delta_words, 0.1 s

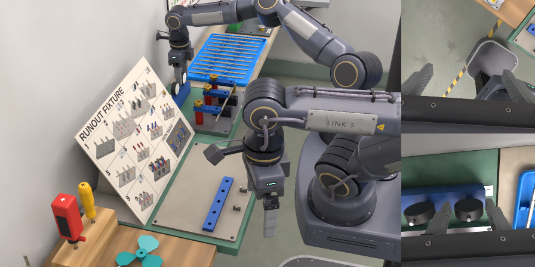R -103 901 1555, 0 100 -1, 30 0 95, 54. L 83 665 667, 0 100 0, -15 0 99, 110. Base. Camera 1775, -2 59 80, 100 4 0

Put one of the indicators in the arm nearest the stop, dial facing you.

R right 0 tipaway 0 close 40 L right 0 tipaway 0 B500500500
